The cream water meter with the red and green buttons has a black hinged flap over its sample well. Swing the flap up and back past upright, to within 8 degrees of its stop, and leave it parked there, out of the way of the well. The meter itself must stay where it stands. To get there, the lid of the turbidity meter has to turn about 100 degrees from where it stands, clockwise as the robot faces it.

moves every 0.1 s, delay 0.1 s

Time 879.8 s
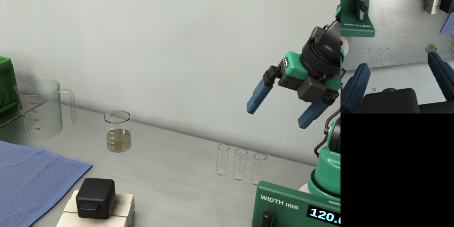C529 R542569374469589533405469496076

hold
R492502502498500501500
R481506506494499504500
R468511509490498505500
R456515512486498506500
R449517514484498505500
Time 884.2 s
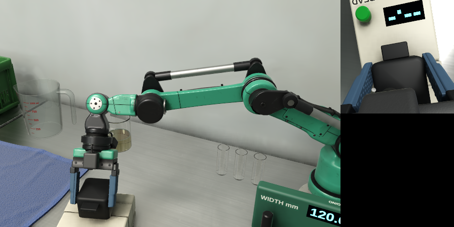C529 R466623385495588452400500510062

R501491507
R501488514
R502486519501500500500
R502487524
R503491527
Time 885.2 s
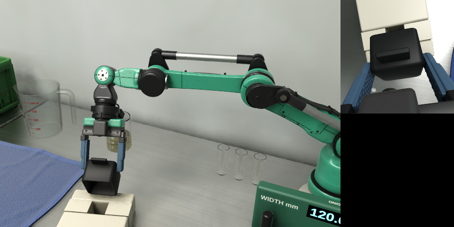C529 R468617406496589454400501510062

R501512516501500500500
R501511510
R500509506
R500505503
R500502500501500500500
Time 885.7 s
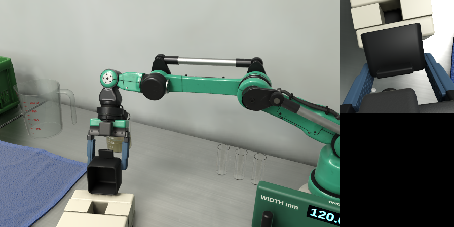C529 R468622412496589454400500509062

hold
hold
R500501500500500500514
hold
hold
R500500499
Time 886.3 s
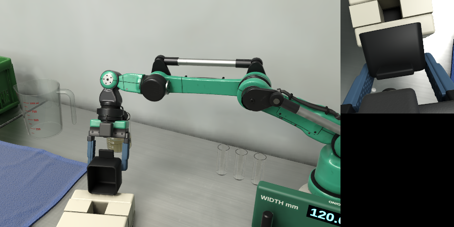C529 R468623412496589455400500509074

hold
hold
R500499500
R500493500501500501500
R500485500501500503500
R500475500503500506500
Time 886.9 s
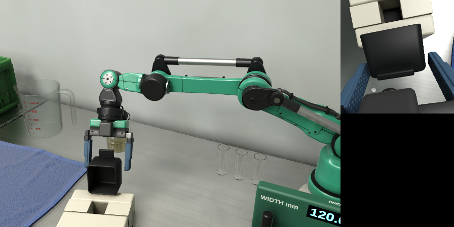C529 R468622412495589455400499510076

R501466500506501510500
R503463500507501514500
R508461499507501516500
R516465498507501516500
R524471498507501514500
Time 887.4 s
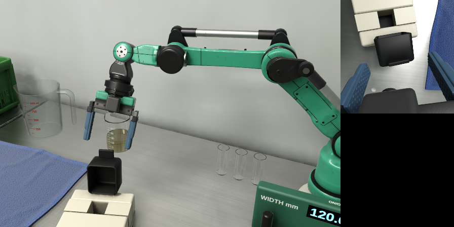C529 R471602412474590465403476510076

R526480498506501510500
R522487498504501507500
R513494498502501504500
hold
hold
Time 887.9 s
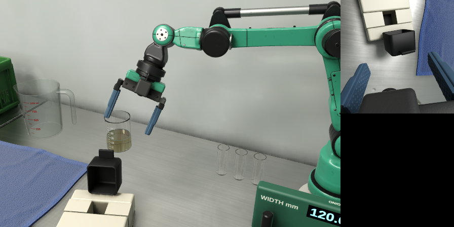C529 R481595411460588473408461509076

hold
hold
hold
hold
hold
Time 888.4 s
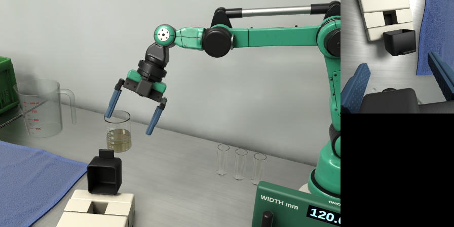C529 R481595411460588473408461509076

hold
hold
hold
hold
hold
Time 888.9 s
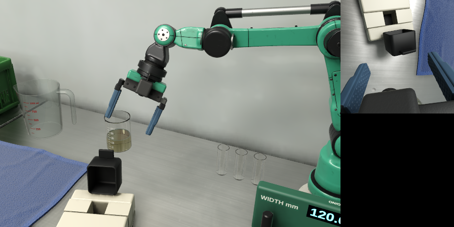C529 R481595411460588473408461509076

done
